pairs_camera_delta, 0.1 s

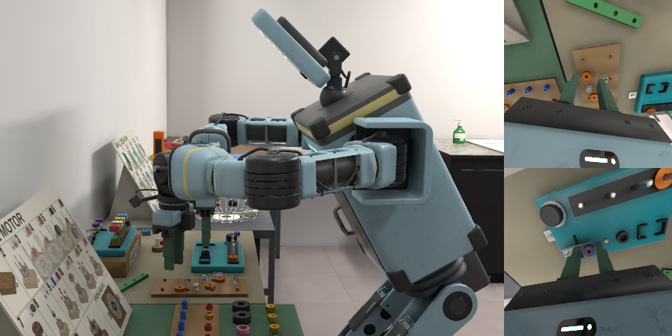R -121 182 1624, -2 99 16, 1 16 -99, 28. L -171 205 1345, -2 99 16, 31 -14 94, 35. Base. Camera 1297, 2 -99 -16

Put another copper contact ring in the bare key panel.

R: rotation rx=+0.5 ry=-28.1 rz=-4.6 | L: position x=+0 y=+1 z=+0 rotation rx=+0.0 ry=+0.0 rz=-0.1 | base forward=+0 left=+0 turn_left=+0.0
